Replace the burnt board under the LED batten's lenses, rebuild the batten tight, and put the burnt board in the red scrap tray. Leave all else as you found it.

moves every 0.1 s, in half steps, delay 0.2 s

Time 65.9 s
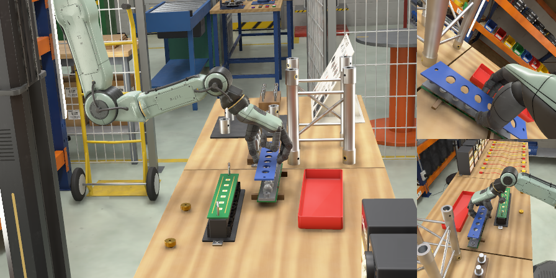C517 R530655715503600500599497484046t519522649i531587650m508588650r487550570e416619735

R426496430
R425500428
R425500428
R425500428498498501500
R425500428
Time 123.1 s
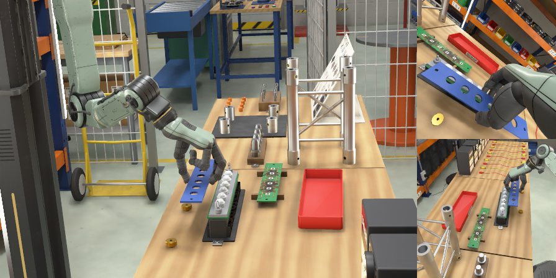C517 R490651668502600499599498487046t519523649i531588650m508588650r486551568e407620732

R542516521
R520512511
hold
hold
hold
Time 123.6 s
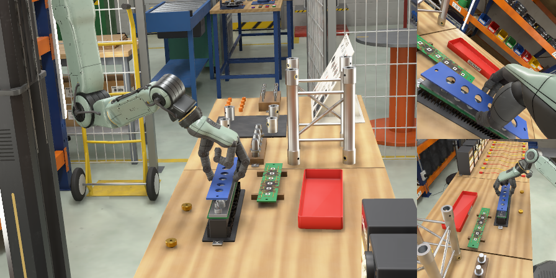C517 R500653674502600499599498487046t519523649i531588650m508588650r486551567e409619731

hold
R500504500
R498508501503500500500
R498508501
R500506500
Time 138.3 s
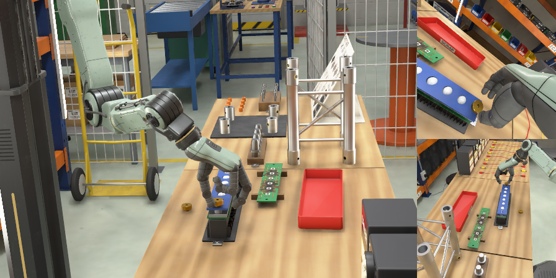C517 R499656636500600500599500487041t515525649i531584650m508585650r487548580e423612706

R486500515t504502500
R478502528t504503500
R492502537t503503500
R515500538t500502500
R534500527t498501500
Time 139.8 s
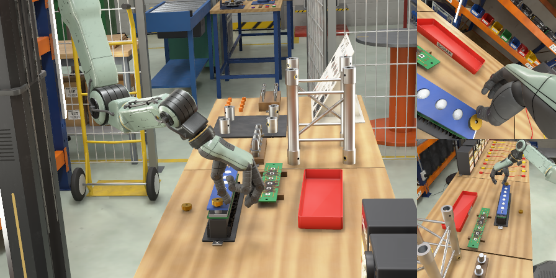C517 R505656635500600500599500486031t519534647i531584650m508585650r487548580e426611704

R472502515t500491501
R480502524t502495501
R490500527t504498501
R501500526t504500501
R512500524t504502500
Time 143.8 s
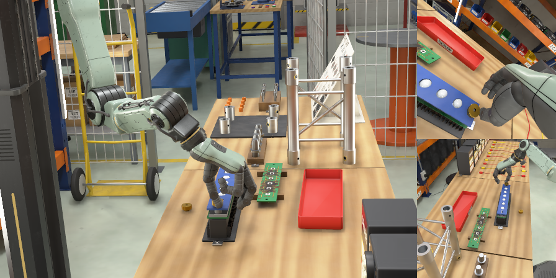C517 R500656635500600500599500487034t514532648i531584650m508585650r487548580e423612706

R479502522t505498501
Rt502501500
Rt501503500
hold
R500500500
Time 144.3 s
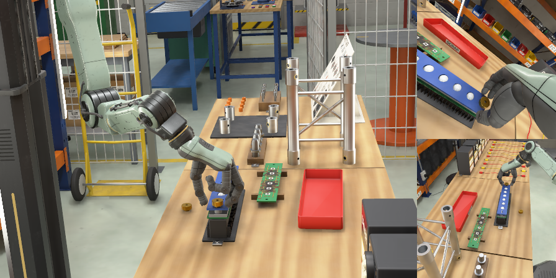C517 R495656639500600500599500487040t519526649i531584650m508585650r487548580e420614710

hold
hold
R498500501
hold
hold
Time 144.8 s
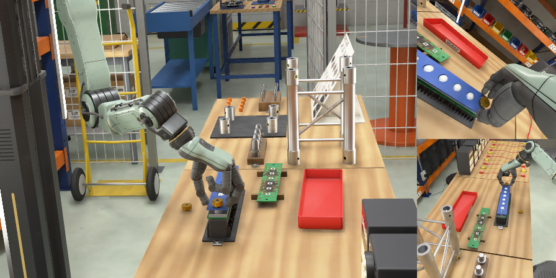C517 R495656639500600500599500487038t520528649i531584650m508585650r487548580e420614710

hold
Rt500504500i500497500m500496500
Rt500507500i500494500m500493500
Rt500510500i500491500m501490500
Rt500510500i500490500
Rt500506499i500497500m500497499r500500499
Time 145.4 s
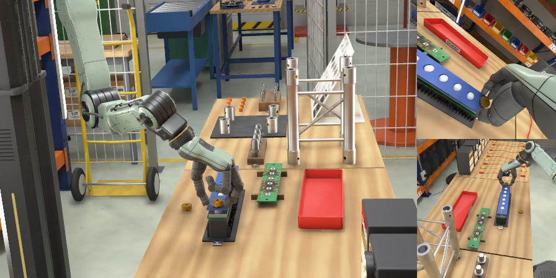C517 R495656639500600500599500487029t520532649i531580650m508580650r487548580e420614710

Rt501514496i499495498m499494497r500500497
Rt502520492i498493496m499490495r500500496
Rt501515495i499494498m500492497
R502498499500514500500t501516495i499492498m500490497r500500497
R502498499500542500500r500500497
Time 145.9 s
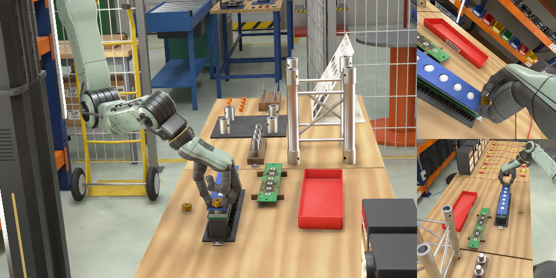C517 R495656640500600500599500487019t520538648i530575649m508576650r487548577e420614710

R500498500500562500500r500500497
R500498500500564500500t501519494r500501497
R500498500498562501500t501521493i499491497m499489495r500501497
R500498500498562501500t502523492i498490497m499488495r500501497
R500498500499562498500t502524492m499487495r500501497
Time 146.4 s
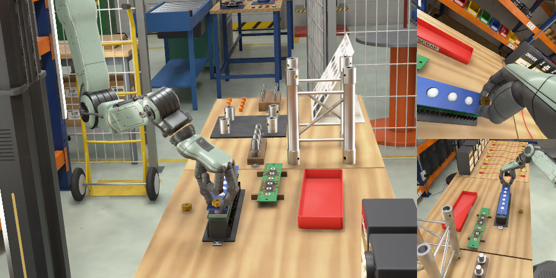C517 R495656640500600501583501445018t520538648i531574649m508576650r487549572e417617720

R500498500499562498500
R499498498500562500500r500501498
R499498498501562502500
R499498498500564503500
R499498498498566501500
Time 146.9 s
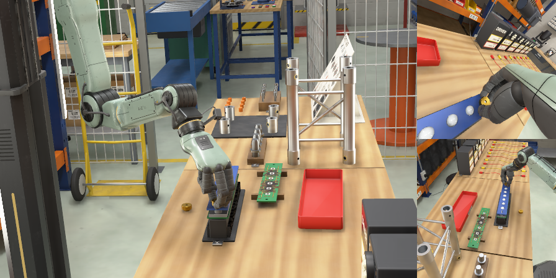C517 R495656640501600500538500407018t520538648i530574649m508575650r486551568e419617723

R497498500500570500500
R497498500501574502500
R497500500501578502500
R497498500501576502500
R497498500501548502500
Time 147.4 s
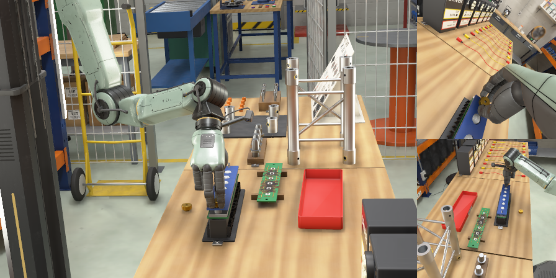C517 R495656640500600500472500404018t520538648i530574650m508575650r486551567e432613718

hold
hold
hold
Rt500513497i499495499m500494498
Rt499500500i500499500m500499500
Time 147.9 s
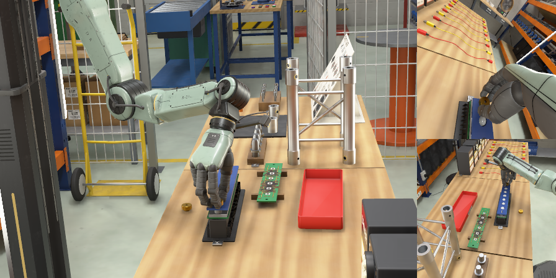C517 R495656640500600500446500416018t520538648i530574649m508575650r486551567e437611715

Rt500499500i500501500m500501500
hold
Ri500501500m500501500
Rt500500499i500501500m500502500
Rt499497499i500505500m500505500r500500501
Rt499493500i500510500m500507500r500498506
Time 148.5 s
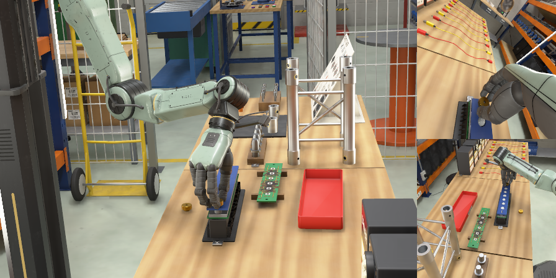C517 R495656639500600500446500416022t521534649i531575650m508576650r486551567e437611715

Rt499493500i500507500r500499506
Rt499497500r500499507
R500500500r500499506
Rr500499505
Rr500500503
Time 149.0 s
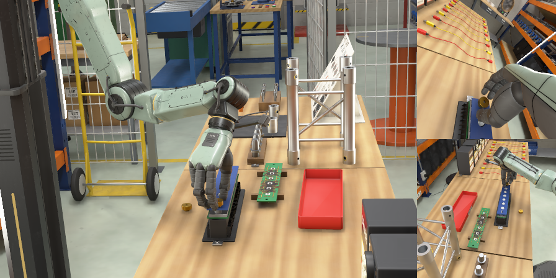C517 R495656639500600500446500416037t519528648i531584650m508583650r487549575e437611715

Rr500500502
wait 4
R502500499
hold
hold
hold
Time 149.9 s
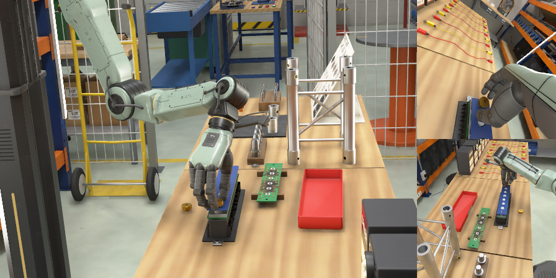C517 R495656639500600500446500416036t519528648i531584650m508583650r487548580e437611715

R500500500500476500500
R500500500500450500500
R498500501500440500500
R498500501499438498500
R498500501499438498500
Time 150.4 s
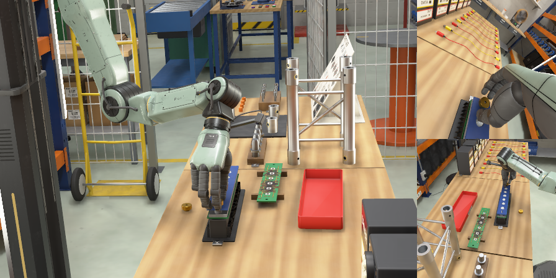C517 R495656639499600501474500403036t519528648i531584650m508583650r487548580e430614719

R497500500500440500500
R500502500500438500500t500499501
R500502500499438498500
R498500501500440497500
R498498501500440497500
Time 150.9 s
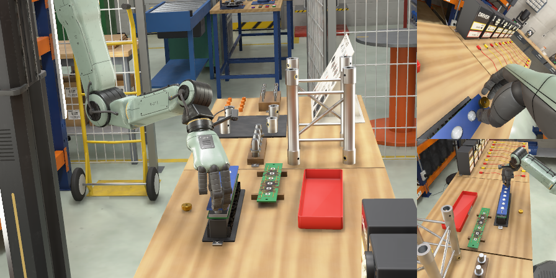C517 R495657639499600500532500405036t519528649i531584650m508583650r487548580e419617723

R499500498499438498500
R499500498500440500500
R500500500502442499500
R500500500502446499500
R500500500500468500500
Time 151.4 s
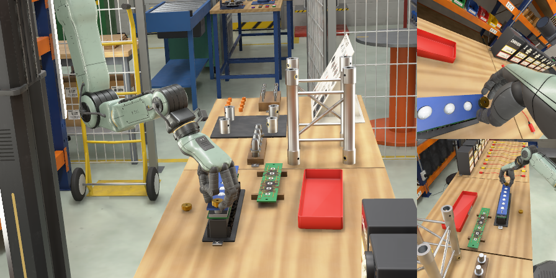C517 R495656639500600500578500438036t520528649i531584650m508583650r487548580e416617720

R500500500500490500500
hold
hold
Rt500505499i500497500m500496499
Rt500509499i500493500m500492499
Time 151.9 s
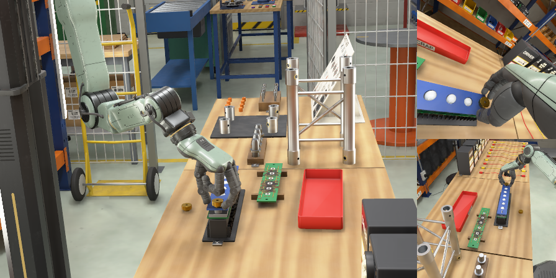C517 R495656639500600500587500450036t520528649i531584650m508583650r487548580e417617718

Rt500511500i500491500m500490500
Rt500509500i500493500m500496500
Rt500497500i500495500m500496500
Rt500505499i500498500m500497499
Rt501515496i499494498m500492497r500500497
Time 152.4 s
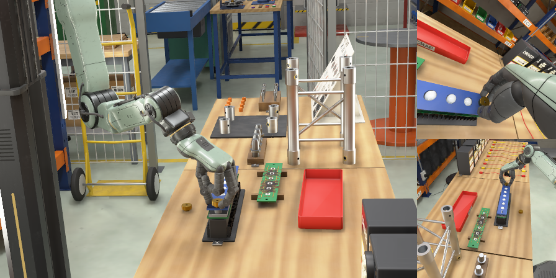C517 R495656639500600500587500450021t519535649i531575650m508576650r487548580e417617718

Rt502525492i498491496m500489495r500500496
R500500500500514500500t503527491i498489496m499488495
R500500500500538500500t502527491m499487495r500500497
R500500500500554500500t502526491r500500497
R500498500500560500500r500500497
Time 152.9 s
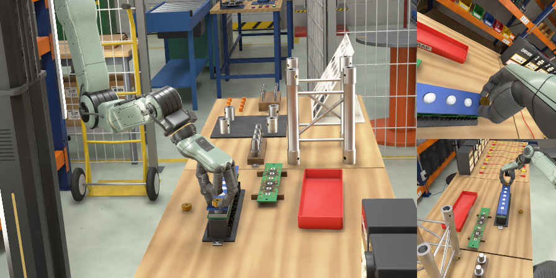C517 R495656639500600500579500439018t520537649i531574649m508574650r487548575e416617720

R502500499498560501500r500501497
R500500497498560501500r500501497
R499498498500562500500
R499500498500564500500t504525491r500501497
R500500497500566500500
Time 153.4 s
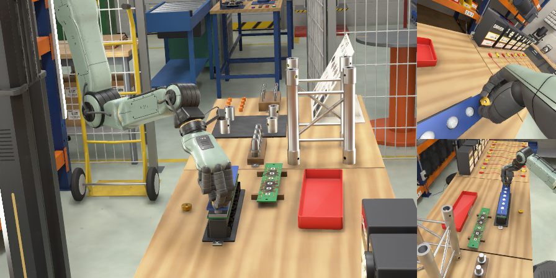C517 R495656640500600500533500406017t518538649i531573649m508574650r487549571e419617723

R500498497500570500500
R499498498501574502500r500502498
R499500498501578502500
R499500498501578502500
R499498498501550502500
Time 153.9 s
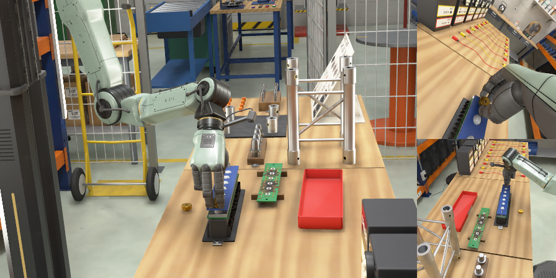C517 R495657640501600500466500406017t517538648i531573649m508574650r486552567e431613718

Rt508525492
hold
hold
R497500500t504513496i499495498m500494497
Rt499500500i500499500m500500501
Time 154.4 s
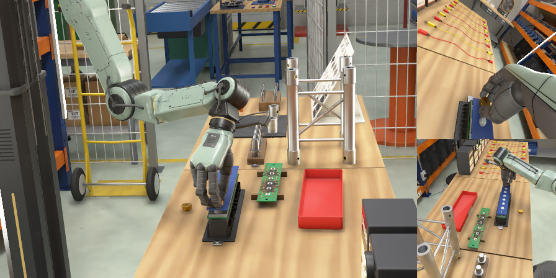C517 R495656639500600500447500415016t517538648i531572649m508574650r487552567e437611715

Rt499500500i500501500m500501500
R497500500t499500500
Rt500500499i500501500m500501500
R500498500i500501500m500502500
R500486500t500497500i500505500m500505500r500500501
R497476502500498500500t502493500i499511500m500508500r500498505
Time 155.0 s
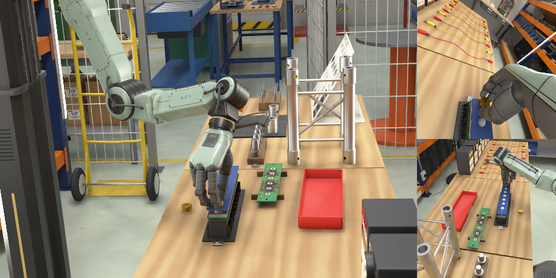C517 R495656639500600500446500416022t516534648i531574650m508575650r487552567e437611715

R492474516500482500500t503490500i499512500m500509500r500498506
R485480530500462500500t503494500i500507500r500499506
R481490543500446500500r500499506
R478498548500440500500r500499506
R474500550500438500500r500498505
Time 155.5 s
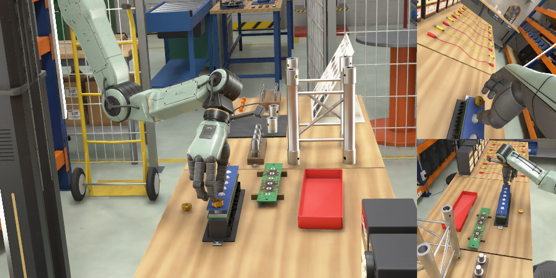C517 R493651642500600500459500409041t518526648i531586650m508585650r487550573e432613719

R476500549500436500500
R476502549502436499500
R476502549502438499500
R477500551500438500500
R476500549500436500500
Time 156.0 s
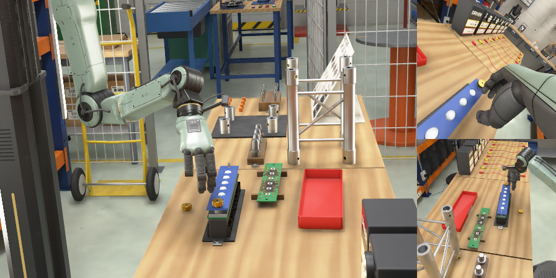C517 R486651657500600500524500403042t519526648i531586650m508586650r487548580e407620735

R474502550502436499500
R476502549502436499500
R476502549502436499500
R476504549502438499500
R476514549501438502500
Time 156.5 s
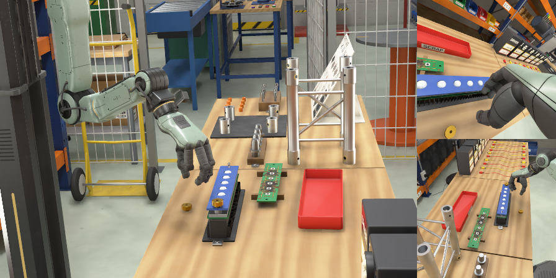C517 R480651671500600500575500434042t519526648i531586650m508586650r487548580e395619746

R476526546501438502500
R481544538503450500500
R487558526503466500500
R492560513501482502500
R496556505
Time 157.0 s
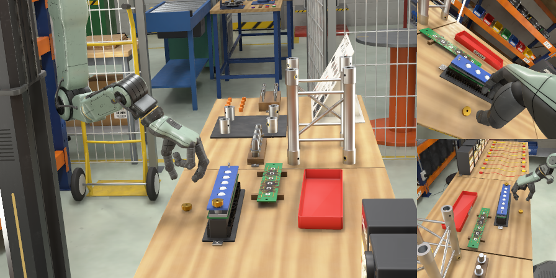C517 R474656682500600499598500479042t519526648i531586650m508586650r487548580e393619751

R498552501
R500546500500500500500
R500526500
hold
hold
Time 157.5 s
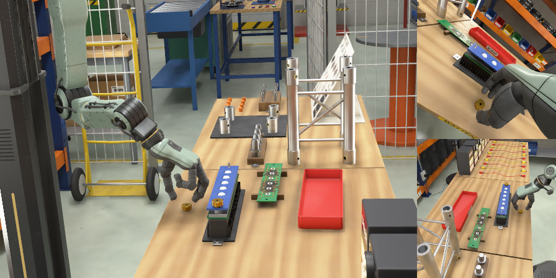C517 R473672684500600500599500487042t519526648i531586650m508586650r487548580e392619753

hold
R503518498t501503500i500498500m500496499
R506536498t501507500i500494500m500492499
R504526499t500510500i500491500m500490500
Rt500511500i500490500m501489500
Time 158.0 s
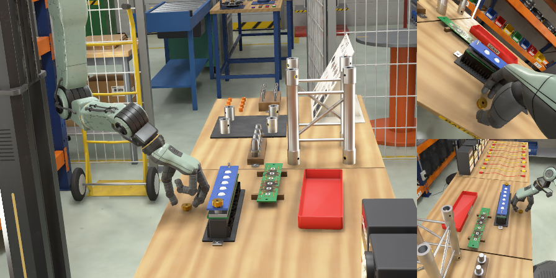C517 R473675684500600500599500487039t519527648i531585650m508584650r487548580e392619752

R500500500t500509500i499490500m500496500
Rt500499500i499496500m500499500
Rt500502499i499500500m500497499
R500500500t501509497i499497499m500494498r500501497
R500494500t502514496i499495498m500493497r500500496
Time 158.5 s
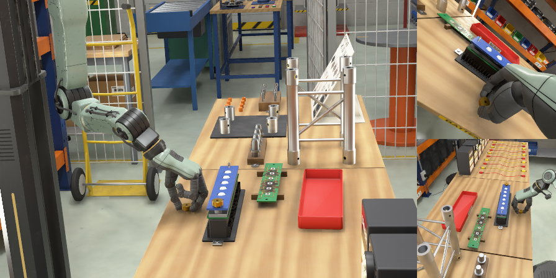C517 R474677684500600500599500487021t519535649i531575650m508575650r487548580e392619752

R500484500
R500464500t501513497i499494498m500493498r500500497
R500442500r500500497
R500426500t500513496m499493497r500500497
R504420502502496499500t500515496i499493498m499492497r500501497
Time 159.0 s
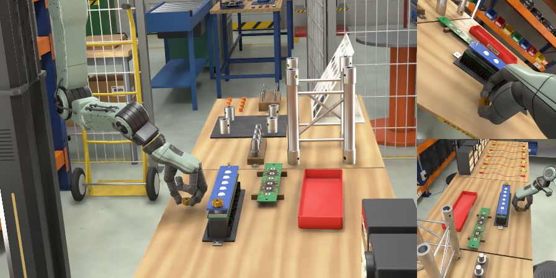C517 R474669684500600500599500487018t520537648i530575650m508574650r487548574e392619752

R519424513502484499500t501517495i499492498m499491496r500501497
R535432524501470502500r500501497
R552454539501454502500t500517495i499491497m500490496r500501497
R564478548500442500500
R570492553502436499500
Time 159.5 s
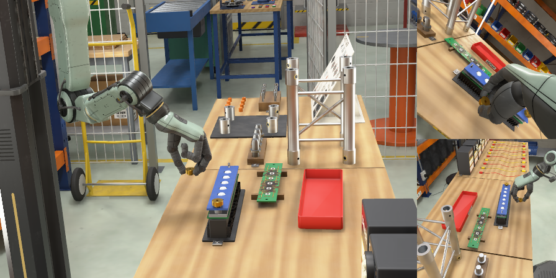C517 R481651689500600500600500508017t520538648i531574650m507573650r487550569e398620744

R570498553503436500500r500502499
R570500553503436500500
R569502552502440499500
R553508541502452499500
R537514528502468499500
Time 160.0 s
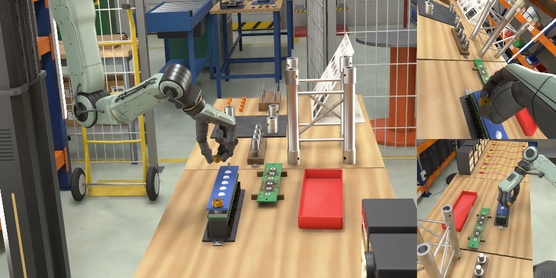C517 R499650704499600499578501562017t519537648i531574649m508573650r487552568e414619730

R518510514502484499500
hold
R500500500
hold
R500500500502500499500
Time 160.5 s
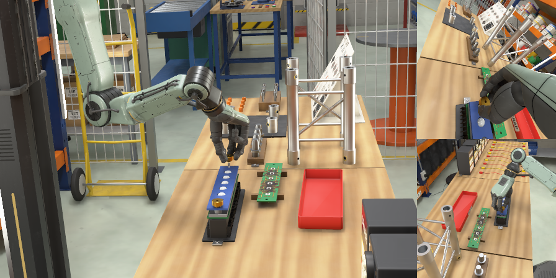C517 R504652708499600500568500573017t519537648i531574649m508573650r487552568e419618728

R499502498502500496500
R497504500502500496500
R497508500
R497510500502502499500
R500512500500512500500
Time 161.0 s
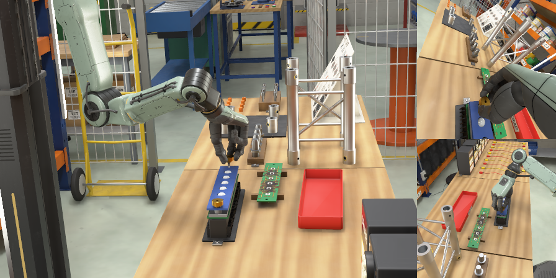C517 R504653708502600501568498573017t519537648i531574649m508573650r487552568e418618728

R500512500500524500500
R498508501500536500500
R498504501499544498500
R501502502499544498500
R500500500500538500500
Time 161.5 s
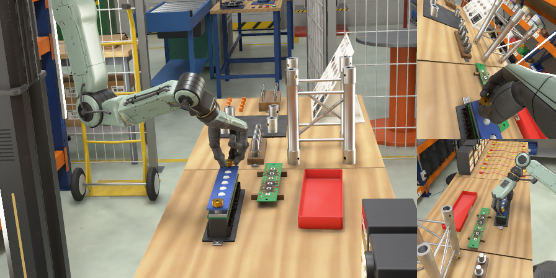C517 R504656708502600501585498553017t519537648i531574649m508573650r487552568e410619733

R500500500500522500500
hold
hold
Rt501513496i499494498m500493497
R500498500t500504499i500498499m500497499
Rt500499500i500501500m500501500
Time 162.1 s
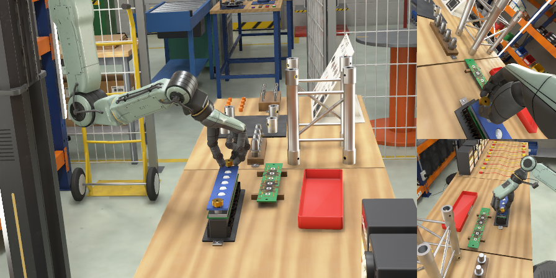C517 R504656708502600501593498537018t519537648i531574649m508574650r487552568e406620736

R502500503
R511498519500498503500t500499500i500501500m500501500
R522498534499498506500i500501500m500501500
R530500535t502501499i500503500m500503500
R533500526t502502499i500507501m500508500r500499503
R535500512t500504498i500508500m500509500r500499506
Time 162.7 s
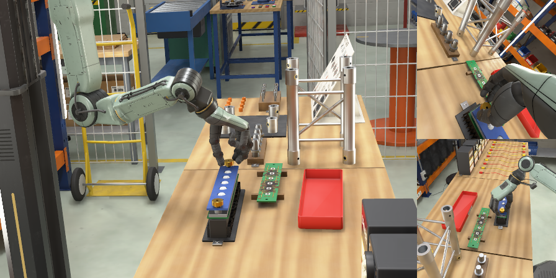C517 R507655713499600500592500538032t520524650i531576649m508576650r487552568e408620736

R536500499r500499506
R528498485t495503499r500499506
R521500475t492502500r500498505
R511500467t491498500i499501501r500498505
R497502468t491495501
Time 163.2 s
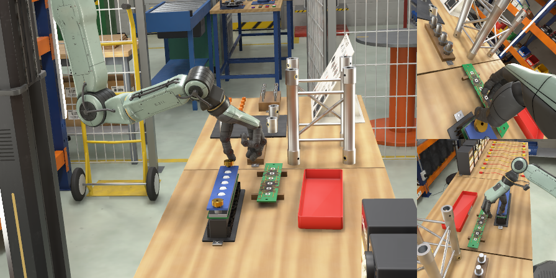C517 R515655713500600500593500538033t524533648i531584649m508585650r487550576e414619733

R485502472t493492501
R473502480t496491501
R467502492t499490501
R469502505t502492501
R477500516t504496501
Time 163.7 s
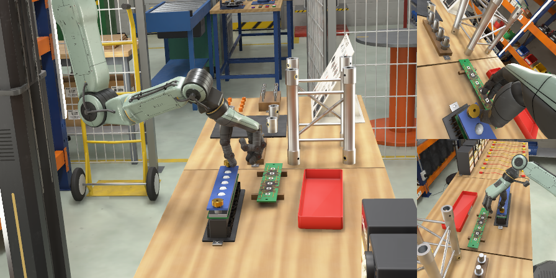C517 R511655706500600500592500538038t514528648i530585650m508585650r487548579e414619732

R485500523t505499501
R495502528t505501500
R506500530t506504500
R517498524t504506500
R526500516t503509499
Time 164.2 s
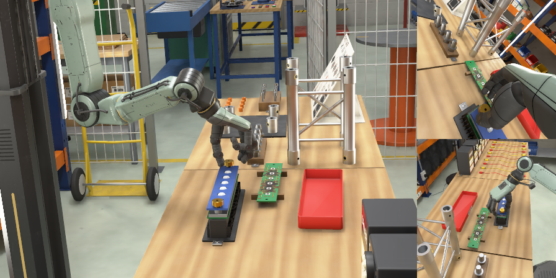C517 R507655713500600500592500538047t519519649i530585650m508585650r487548579e408620735

R531500502t500510499
R532500490t498510499
R527500479t495509499
R517498468t491505499
R503500466t490500500
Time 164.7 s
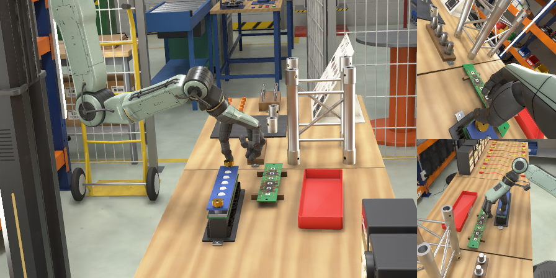C517 R514655713500600500593500538035t527531648i530585650m508585650r487548579e413619733

R490502468t492496500
R478502476t494493501
R471502486t497491501
R468502500t500489502
R471502511t503490502
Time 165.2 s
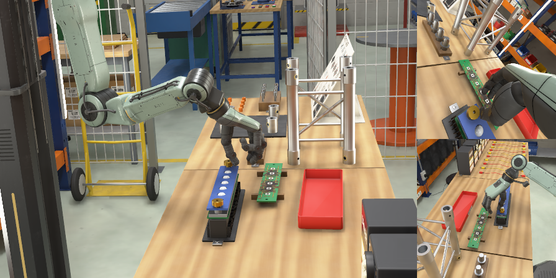C517 R512655707500600500592500538032t514534647i530585650m508585650r487548579e413619732

R479502522t506492501
R489500530t508497501
R500500532t508501500
R514500527t507504500
R524500517t505507500
